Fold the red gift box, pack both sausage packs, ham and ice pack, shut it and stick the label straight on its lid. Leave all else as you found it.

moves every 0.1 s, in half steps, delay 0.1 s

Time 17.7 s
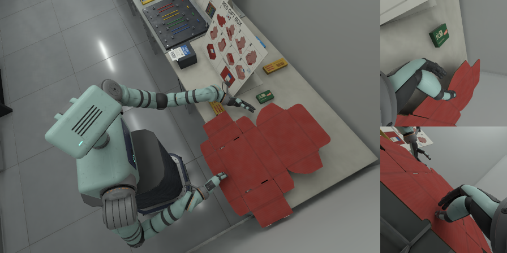C566 R512754291556574537562433541012t513528604i518552606m504552605e411750229 L550731368569476431445421473044t512489605i518432606m503432605e434738391

hold
Rt500497501
L497496499
Rt500497501
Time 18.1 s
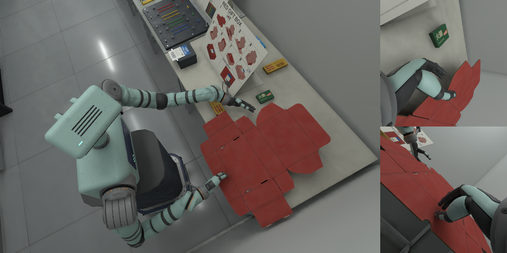C566 R512754292556574537562433541013t512526605i518552606m504552605e411751229 L550731369569476431445421473044t512489605i518432606m503432605e434738391

L497496499
hold
Rt501497500
hold
L507500491
L522504479e522484501
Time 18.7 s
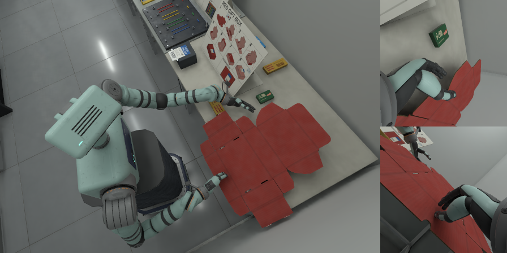C566 R512754292556574537562433541014t513525605i518552606m504552605e411751229 L549731368569476431445421472044t512489605i518432606m503432605e434738391

L534504471e532476501
L538496465e539470496
L539490460e542466491
Rt500499501 L541488460e543460491
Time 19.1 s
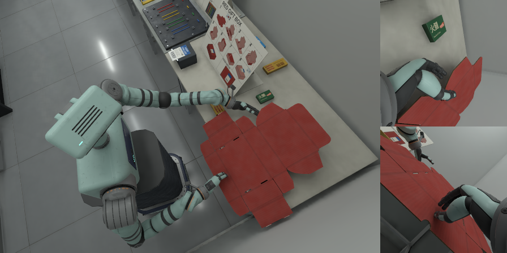C566 R512754292556574537562433541015t513525604i518552606m504552605e412751229 L556732362568476431445421473044t512489605i518432606m503432605e440734390

R496486499 L534506471e538464493
R492466501t499500500 L522540490500500500500
R498452511 L510546505
R509446524 L502522506
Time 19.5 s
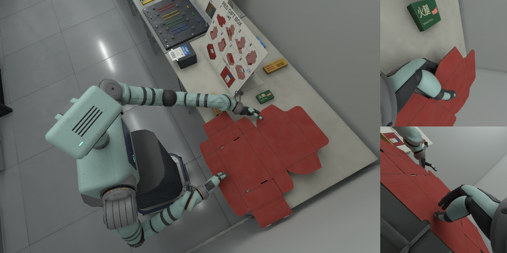C566 R511751291556575537562433541015t513524605i518552606m504552605e411751229 L564735356568476431445421473044t512489605i518432606m503432605e448727389

R525454540t500501500
R543474554e571514542
R556490565e586508532
R561496567e586502537
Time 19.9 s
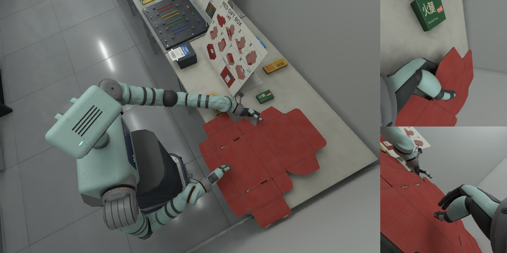C566 R517743300556574537562433541014t513525605i518552606m504552605e422754237 L565739357568476431445421473044t512489605i518432606m503432605e448726388

R556500560e574498539
R544504550e559494527
R526512535e539496513 Li500501499
R511520517e515498505
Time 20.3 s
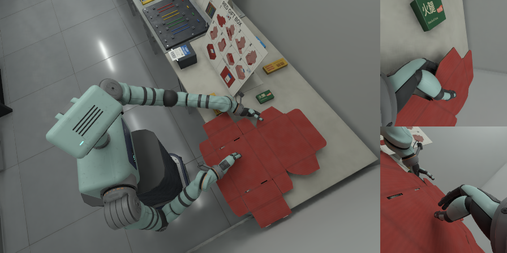C566 R530744314556574537562433541014t513526605i518552606m504552605e439754245 L565739357568476431445421473044t512489605i518432606m503432605e448726388

R503526508e499500504
R499528504e495500504
R499526504e497502503
R501518504t501493502e499502503
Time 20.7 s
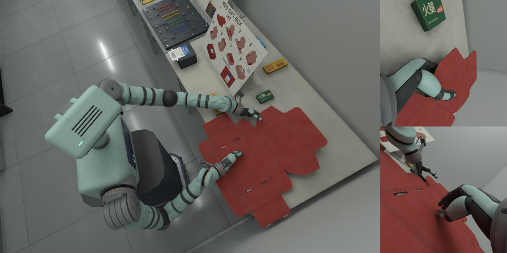C566 R531748315556574537562433540008t512532603i518552606m504552605e438754245 L564738357568476431445421473045t512489605i518431605m503432605e448726388

Rt501489503e501500502 Li500504501
Rt501486503
Rt501484504 Li500505501
Rt501482504 L488480490500506494500
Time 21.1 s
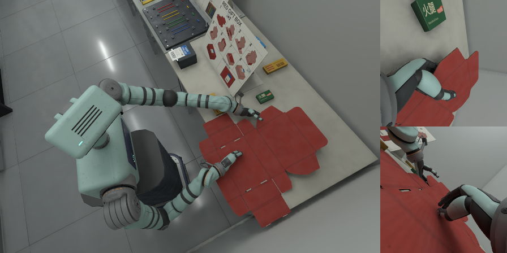C566 R531750316556574537562433540004t512535602i518552606m504552605e438754245 L565739357568476431445421473045t512489605i518430605m503432605e448726388

Rt501480504 L472450476500514487500i500506500
Rt501478504 L456436467506522481500i500506499
Rt502477504 L449442465514530476500i500506499
Rt502476504 L447458471524532472500
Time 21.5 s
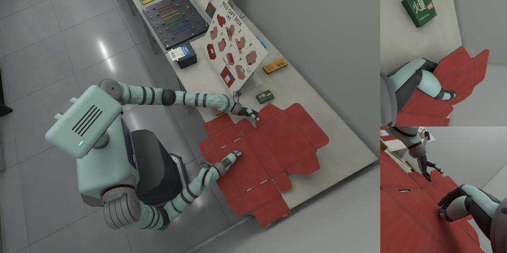C566 R531749316556574537562433540006t512534602i518552606m504552605e438754245 L559730353560472425436427477045t512489605i518432606m503431605e445728391

Rt502474504 L446468475528528471500
Rt502473504 L446476475526526467500m500502500
Rt502472504 L446480475523524464500
Rt503470504 L447486477522520462500i500502500
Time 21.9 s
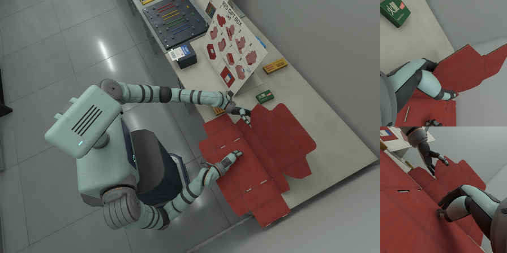C566 R531749316556574537562433540007t513533602i518552606m504552605e438754245 L546723346534478408415451481044t512489605i518435605m504431605e439732397

Rt503469504 L447492477524518459500i500501500m500503500
Rt503468503 L449498476524518459500i499500500
Rt503467503 L449502476524516459500m499504499
Rt503466502 L449506478524514459500i500498500
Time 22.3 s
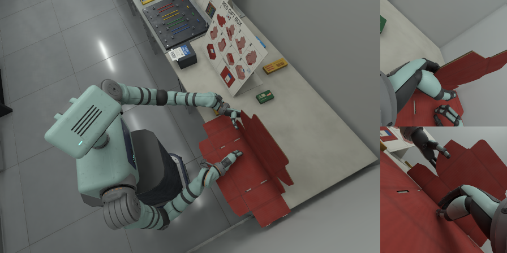C566 R531749316556574537562432540008t513532603i518552606m504552605e438754245 L535722341518487403404477485043t512489605i518435605m504431606e434737395

Rt503465502 L451508477526514461500
Rt503464501 L454512479529510462500i500498500
Rt503463501 L454518479529508462500
Rt503462501 L456522478531506461500m500504500
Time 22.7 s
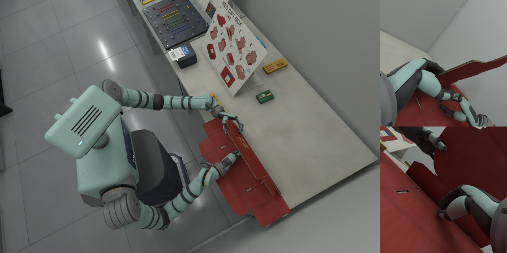C566 R531749316556574537562432540009t513531603i518552606m504552605e438754245 L523726336507505400401513494044t512489605i518433605m503432605e426743391

Rt503462501 L458526479531502463500m501504500
Rt503461501 L479514489e485508499
L513488506491502510500e516488515
Rt503461500 L540472522475500530500e537476519
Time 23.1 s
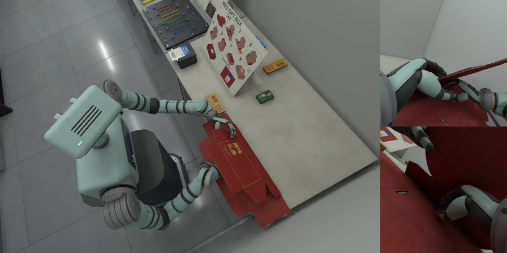C566 R531748316557573537562432540010t513530604i518552606m504552605e438754245 L517730333508519402405532498043t512489605i517433605m504434605e423745390

Rt504462500 L550472531469498539500m500501499
L550480539469494539500
Rt504463500 L551488547471492538500
L544498556474488539500m499500500
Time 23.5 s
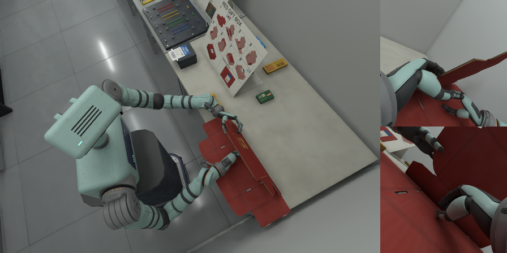C566 R531748316556574537562432540010t513530603i518552606m504552605e438754245 L528725340508499400400504492043t512489605i517433605m504434605e431739394

Rt504464501 L532508563476486541500m499499500
L520514567484486538500
L514510567495488534500
Rt504465501 L510500562514492527500m500499501
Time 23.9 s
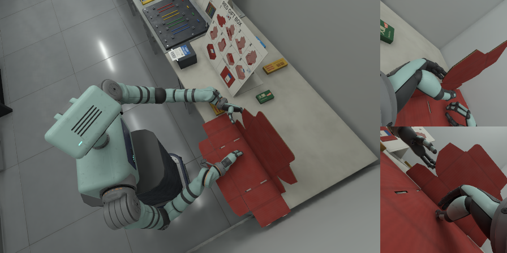C566 R531748316556574537562432540010t513530603i518552606m504552605e439754245 L534726353517488402404476486043t512489605i517433605m503433605e432736400

L508492557531498521500
L507486553540502517500
L508484552545504518500
L506486540536504512500
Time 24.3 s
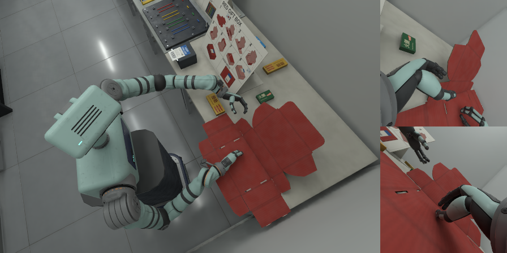C566 R531748316556574537562432540010t513530603i518552606m504552605e438754245 L537726367520514403410463476044t512489605i517433605m503432606e435719417

L503492520519502506500
Rt504464501
hold
hold
